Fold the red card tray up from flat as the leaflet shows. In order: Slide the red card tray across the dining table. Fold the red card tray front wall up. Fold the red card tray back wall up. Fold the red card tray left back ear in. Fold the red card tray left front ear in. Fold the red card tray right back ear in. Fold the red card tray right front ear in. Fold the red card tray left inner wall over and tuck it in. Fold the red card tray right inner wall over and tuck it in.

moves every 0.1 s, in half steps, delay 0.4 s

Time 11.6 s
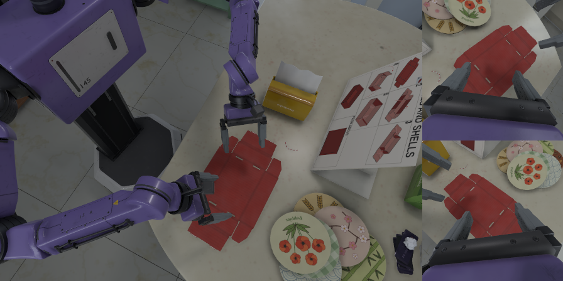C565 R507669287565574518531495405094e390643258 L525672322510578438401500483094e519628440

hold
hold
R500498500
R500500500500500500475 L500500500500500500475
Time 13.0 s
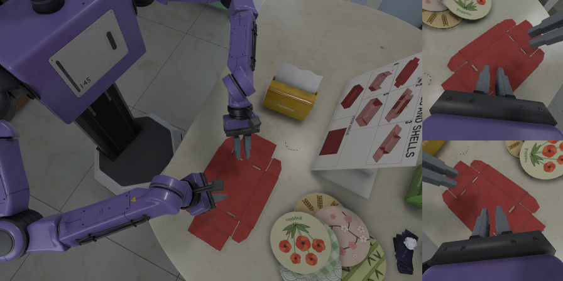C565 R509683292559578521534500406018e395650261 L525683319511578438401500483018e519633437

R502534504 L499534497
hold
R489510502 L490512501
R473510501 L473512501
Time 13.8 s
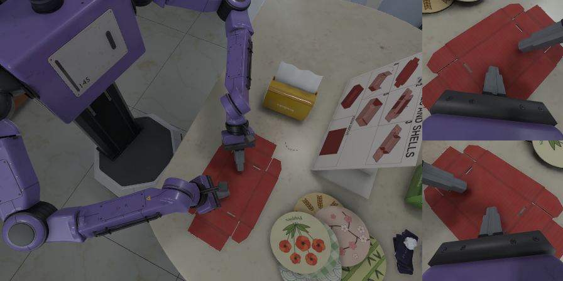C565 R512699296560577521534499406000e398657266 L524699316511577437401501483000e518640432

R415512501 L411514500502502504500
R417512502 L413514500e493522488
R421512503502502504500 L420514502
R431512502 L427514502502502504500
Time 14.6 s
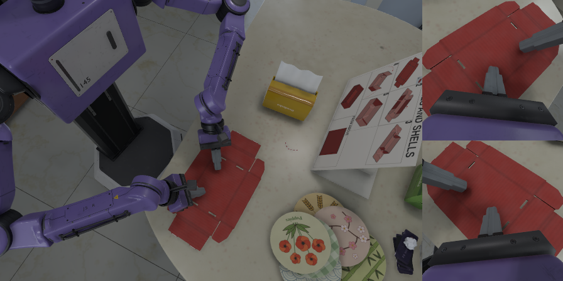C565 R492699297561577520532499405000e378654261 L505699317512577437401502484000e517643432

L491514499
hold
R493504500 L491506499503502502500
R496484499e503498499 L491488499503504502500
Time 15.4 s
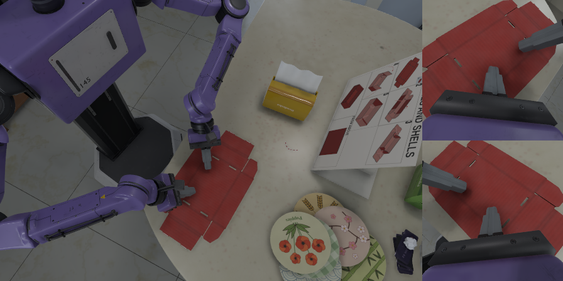C565 R486699297561577520532499405000e373652261 L498699317511577437401501485000e517644431

R646464494500416500500e684480527 L421466485518584491515e511456445
R643468495501414498500e694466545 L421472488518584491500
R623470496501424498500 L430474489516574491500
R580478498501448498500 L451482494511552495500
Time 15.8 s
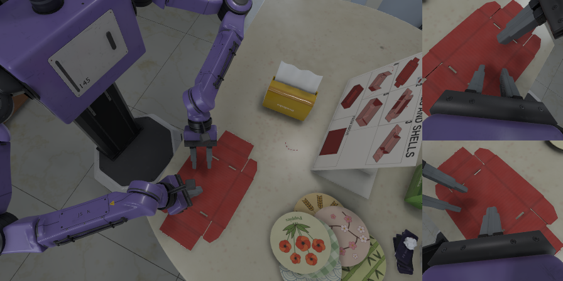C565 R494693296555578530548500412000e380651260 L492693315500580440400503504035e518639428

R542486499
hold
hold
hold
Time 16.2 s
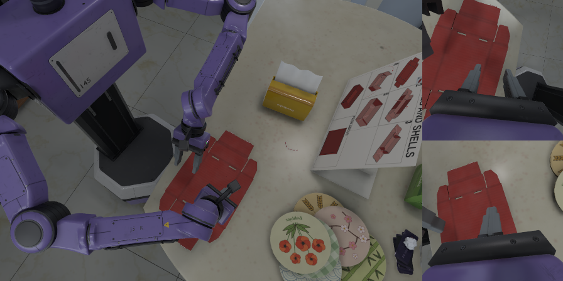C565 R516689295536578551581501441000e409647265 L481688313481586452411506546050e520633419

R498528499 L500520500
R497552498 L498542499
R495566497 L499560497
R498560496 L498564496
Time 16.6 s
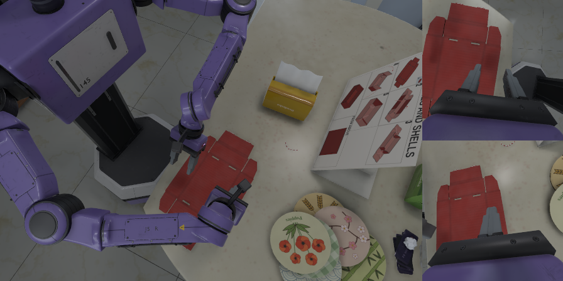C565 R519687295533578554585501448000e417644269 L479687313478587455415505553050e520631416

R498548499 L499548497
R500540500
R499526502
hold
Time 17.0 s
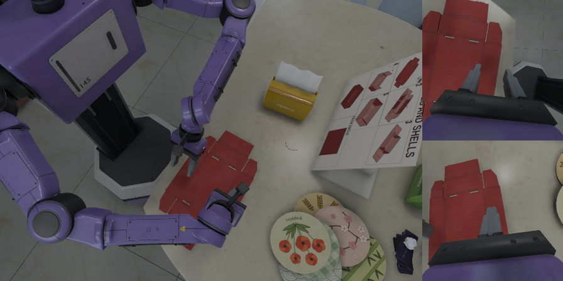C565 R519694295533578554585501447000e417646270 L479694313478587455415505553050e519633416

R500512500500500500500
hold
hold
hold
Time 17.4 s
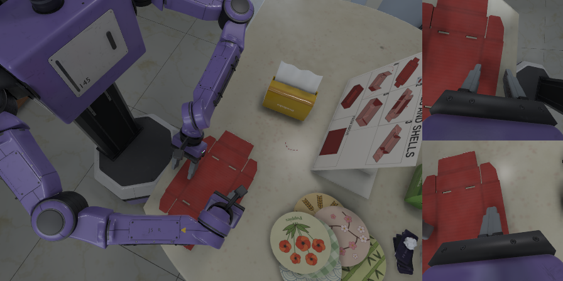C565 R519699294533578554585500447000e417648271 L478698313478587455415505553050e518636415

hold
hold
L504500498
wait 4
R499514502 L506510499
R501516503 L508516498
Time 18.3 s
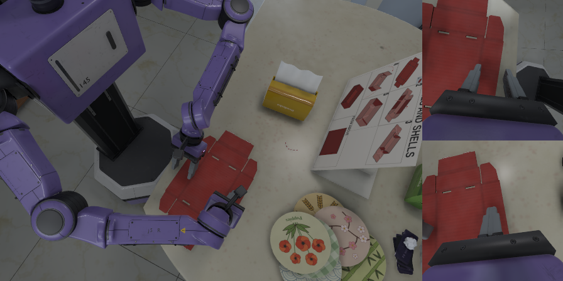C565 R519699294533577554585500447000e417648271 L478698313478587455415506553050e518636415

R501518503 L508516498
L507510497
L512506493
L517504489
L519504489
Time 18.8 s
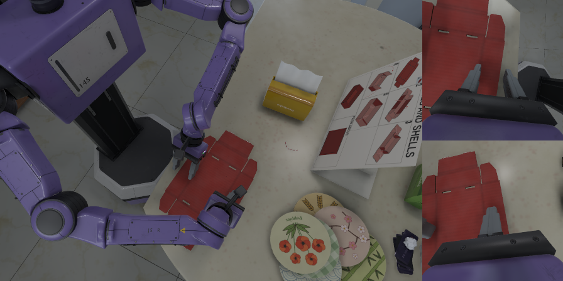C565 R519699294534577554585500447000e417648271 L479699313478587455415506553050e518636415

hold
L509494494498498499500
L509482494498498496500
L512464493494498491500
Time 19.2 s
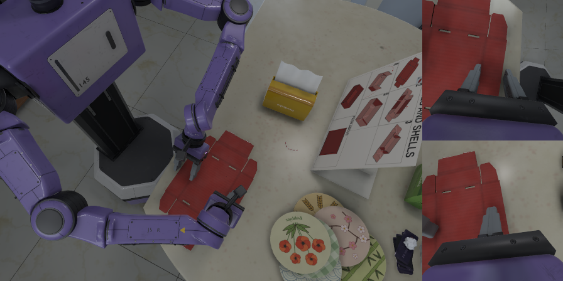C565 R519699294534577554585499447000e417648271 L480700312478587455415505553050e518636415

L513450492492500487500
L516440491488500482500
L518434488487500479500
L522430486485500476500e507468507
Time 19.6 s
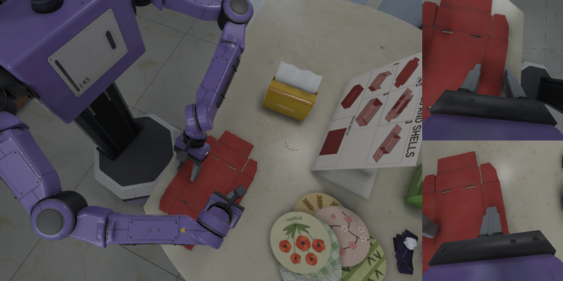C565 R519699294534577554585499447000e417648271 L481698312478587455415506553051e518636415

L526428483483498474500
L531428482482498473500
L536428478480498472500
L541428475480500469500
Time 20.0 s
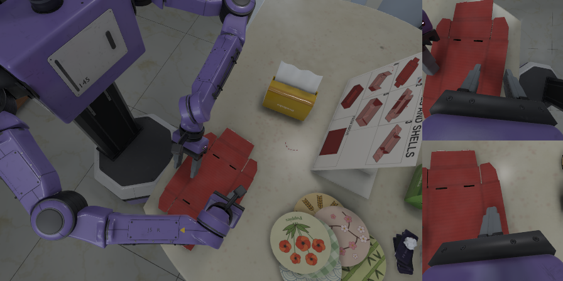C565 R519699294534577554585499447000e417648271 L482689311485586451416516552052e520631415

L548430472480500469500
L554434466480500469500
L554444466481498471500
L521476490485498476500
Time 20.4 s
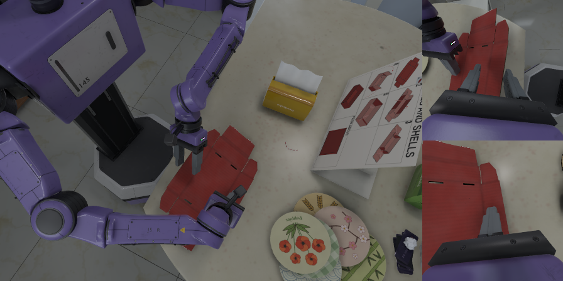C565 R519699294534577553585499447000e417649271 L485678309497582443419531550052e520626416

L485514519489498483500
L457550546491500484500
L447572558489500483500e500544522
L448586559487500479500
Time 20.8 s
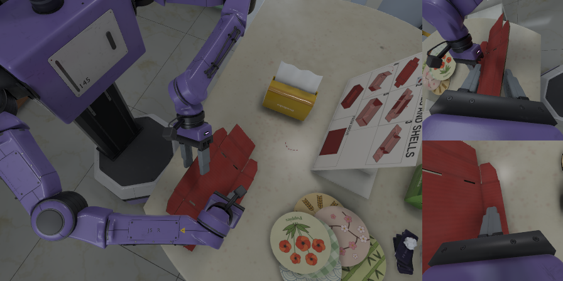C565 R519699294534577554585499447000e417649271 L492667305509576435426548546051e521620417

L454594554484500477500
L472596542484500477500
L488592528484500477500
L514572507488500482500
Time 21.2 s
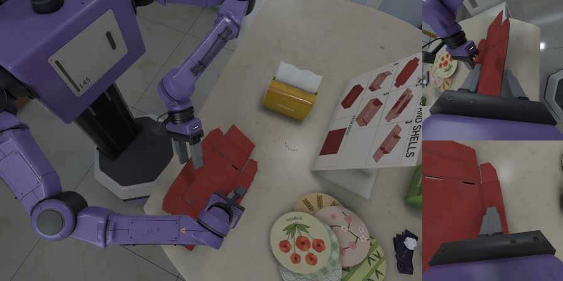C565 R519699294534577554585499447000e417649271 L486674311517571432431558543051e521622419

R498512503 L532550488491500484500
R489488505 L533528483
R474462509
R442446514
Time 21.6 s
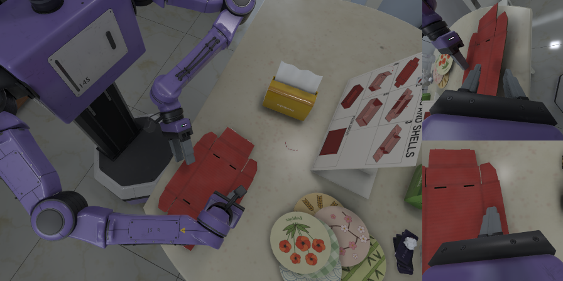C565 R519699294534577554585499447000e417648271 L481689318525562426439569538050e520632420

R411442518
R392468522e394506453 L500498500
R392498522e396514464
R422526515
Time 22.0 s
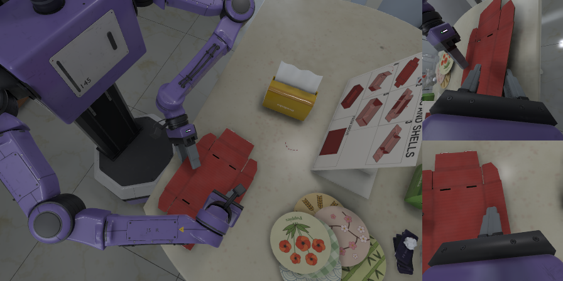C565 R517697295533578554585500447000e416648270 L486694316528559424442573536050e519636420

R455542510
R481550504
R493552503
R497540501
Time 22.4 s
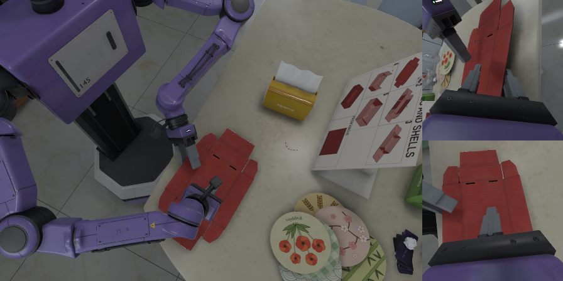C565 R501692298534578553585500447000e401648263 L486694316528559424442573536050e519636420

hold
hold
hold
R498518499
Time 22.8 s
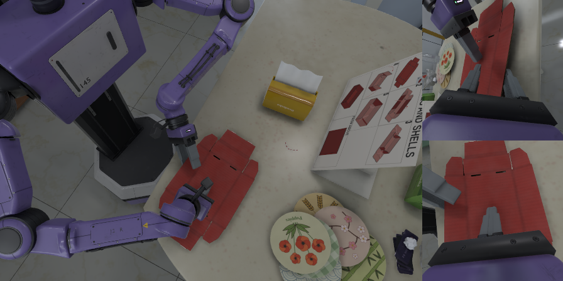C565 R498698299533577554585500447000e396651262 L486694316528559424442573536051e519636420

hold
L505494496503502507500
L512482493511504517500
L522472488514506526500
L530466484516504530500
L536468478515504532500
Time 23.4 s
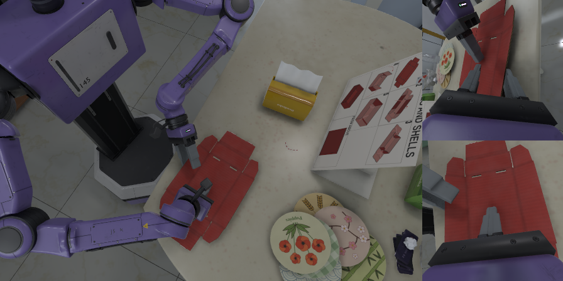C565 R498699299534577554585499447000e396651262 L486694316528559424442574536051e519636420

L541474475513502531500
L545482472513502528500e503474502
L547492469512502525500
L548506467512500522500
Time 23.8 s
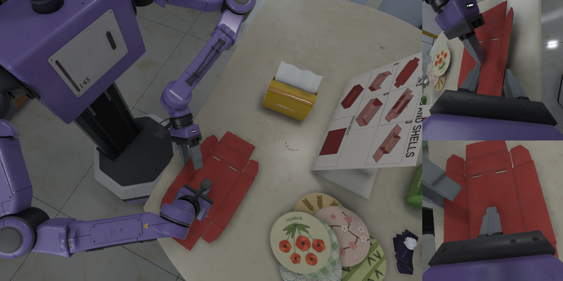C565 R498699299534577554585499447000e396651262 L488691315520566428436565542051e520631422

L547518469510500521500
L541522475509500516500
L528518483
L514498493506500509500
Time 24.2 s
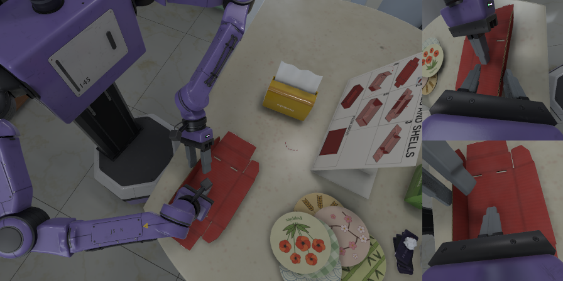C565 R498699299534577554585499447000e396651262 L493688311508574433428550547051e521626422

L502468504508498513500
L512452501516498523507
L537452484524498533500
L566468462530500544509
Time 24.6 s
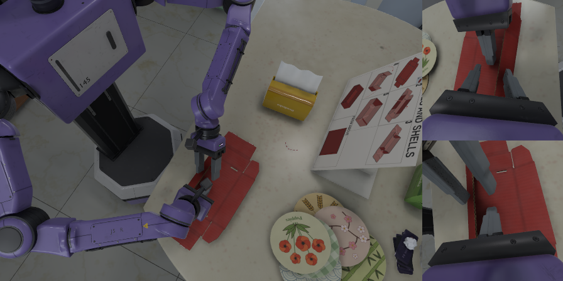C565 R498699299534577554585499447000e396651263 L499691308500578437423540550051e521625420

L587488442535500555500
L588500436534500557508
L580506438532500553500
L564506447525500546500
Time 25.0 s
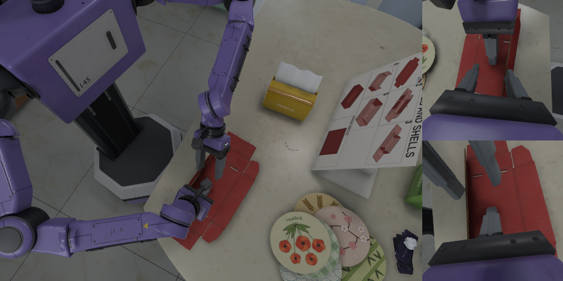C565 R498699299534577554585499447000e396651263 L500685308492581442419529552058e521621419

L543502464516500530500
hold
hold
hold
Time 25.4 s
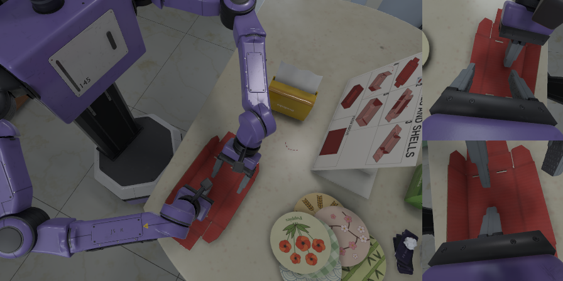C565 R498699299534577554585499447000e396651262 L514684299468586459416494554075e518623403

hold
L504506498
L505526496
L505550496500502500500
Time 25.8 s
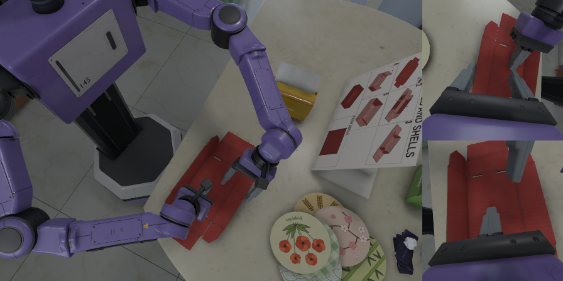C565 R498699299534577554585499447000e396651263 L519684295457583465418479553075e512625391

L505570496
L505574496500502500500
L504560498
L501540498
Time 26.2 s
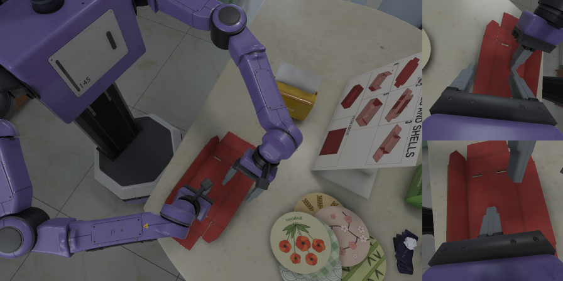C565 R498699299534577554585499447000e396651262 L519686295457583465418480553075e512625390

L493520503
L486506507
L486502510
L491498506
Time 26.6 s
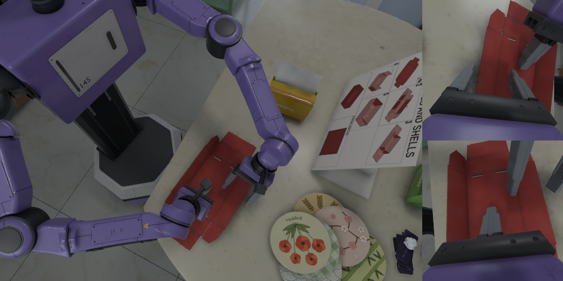C565 R498699299534577554585499447000e396651262 L520696294456583465418480554075e509631387

L495488504504500505500
L493474503506500509500
L488462507508500513500
L481458511509500516500
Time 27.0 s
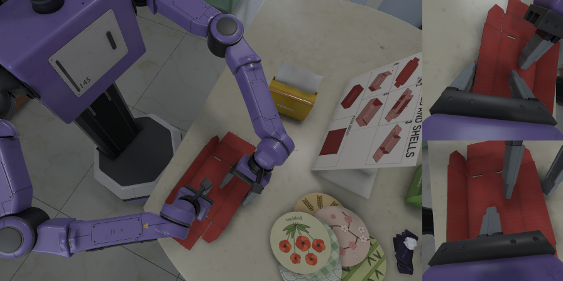C565 R498699299534577554585499447000e396651262 L518697296457583465418480554075e510632389

L471462519509500516500
L459470525509500516500
L450478532510502514500
L443488534508502513500
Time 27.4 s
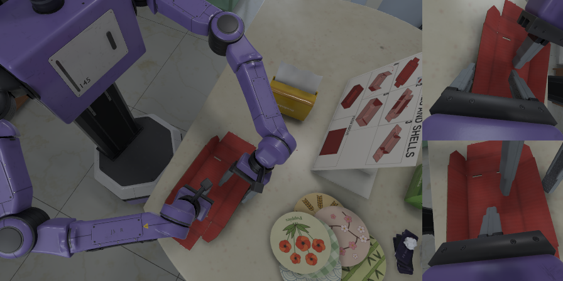C565 R498699299534577554585499447000e396651262 L517693296453582468419475553076e510630389

L446502534
L447516532504500508500
L460520524
L478512514502500504500
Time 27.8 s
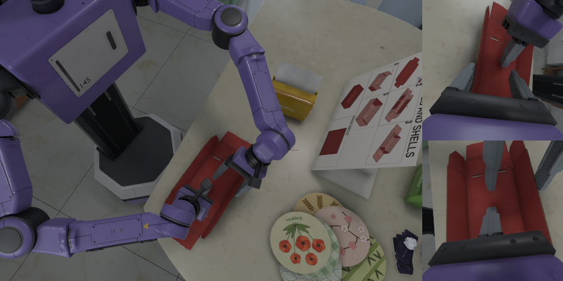C565 R498699299534577554585500448000e396651262 L511689300448580471421467552076e513628393

L500478507498500496500
L522446507493502488485
L559438520489500483500
L594454536484500480479
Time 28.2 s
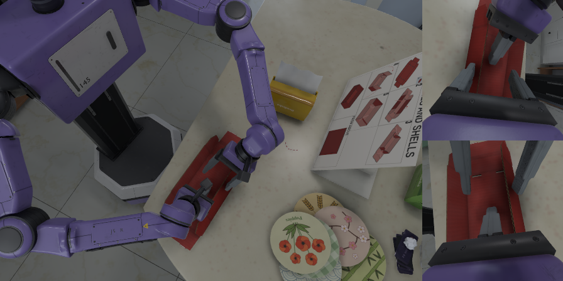C565 R498699299534577554585499448000e396651262 L504689305446579472422464551076e516628399

L625478547483500479500
L639494555481500478484
L644502555481500478500
L644504555481500478488
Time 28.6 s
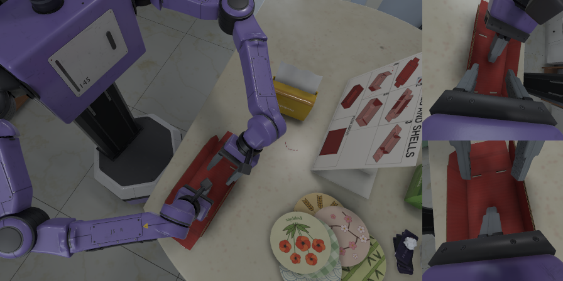C565 R498699299534577554585499448000e396651263 L508682307450581469420471553047e517625403

L638504553481500478500
L622504548484500480500
L586504533490500486500
L548504518
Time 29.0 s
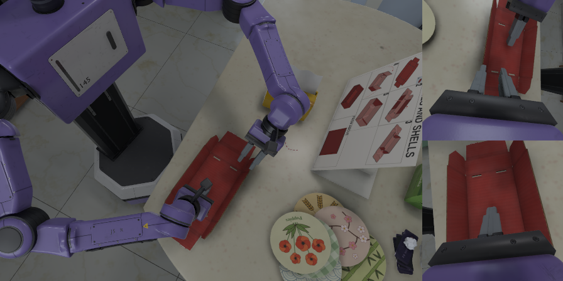C565 R498699299534577554585499448000e396651262 L529681315460583460417487555018e520623413

L518504505498500496500
hold
hold
hold
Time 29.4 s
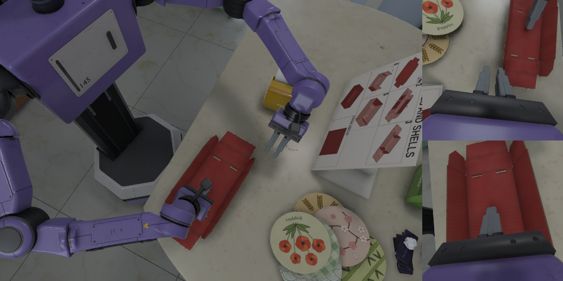C565 R498699299534577554585499447000e396651262 L547681323468583454417499555018e521623418

L492530490500498500500
L482558483
L472580477
L471584476502500501504
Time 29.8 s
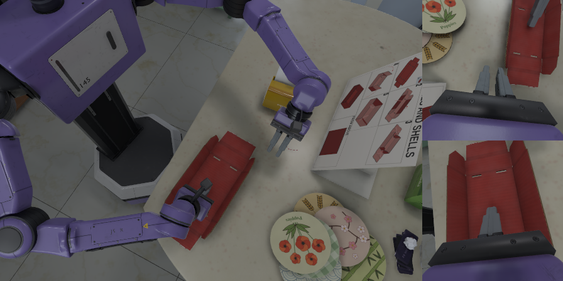C565 R498699299534577554585499447000e396651262 L548681323469583453417501556018e521624419

L473570479
L474550488500500500521
L467528499
L451518508500500500517
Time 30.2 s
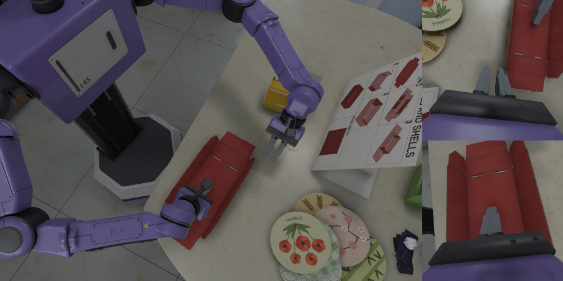C565 R498699299534577554585499447000e396651262 L545689321470583453417501555018e521627418

L438516499
L440510482501500498507
L447490467
L452486456500500500495
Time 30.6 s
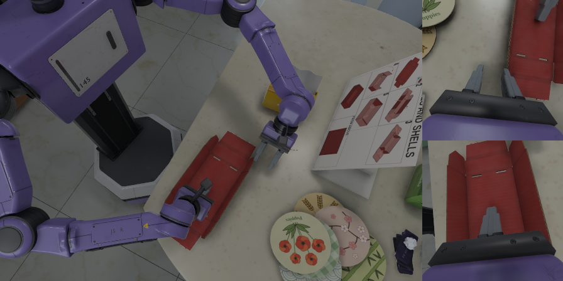C565 R498699299534577554585499447000e396651262 L542694320470582452416501554055e520630417

L458492448
L466500443502500501488
L476510446
L485516451500500500481
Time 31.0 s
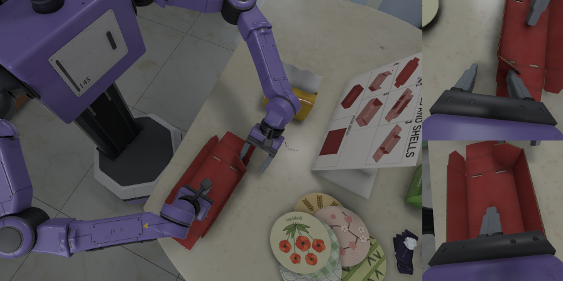C565 R498699299534577554585499447000e396651262 L532696317470583453416501555065e520630419

L485514468
L482510488500500500480
L477504502
L479510506
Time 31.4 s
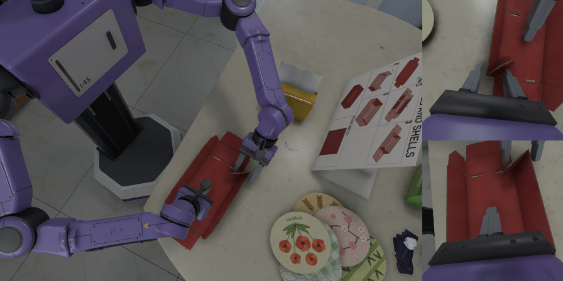C565 R498699299534577554585499447000e396651262 L527696309470583453416500555034e519630413

hold
L488508504500500500529
L498500511
L513488521500500500531
